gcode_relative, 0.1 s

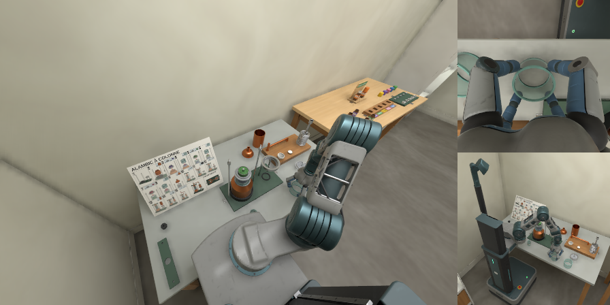R 177 -449 43, 0 0 -100, 71 71 0, 78, tips 0 -48 157, 49 0 158, 0 48 157, -49 0 158. Base. Camera 7 123 837, 57 -34 -75, -51 -86 0

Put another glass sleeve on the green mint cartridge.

G91 G1 X0.0 Y0.0 Z0.0 A0.0 B0.0 C0.0 S59.7
M100 (thumb) 0.0 11.8 -3.0
M100 (index) -16.9 0.0 -5.5
M100 (middle) 0.0 -16.8 -5.5
M100 (ring) 17.0 0.0 -5.5
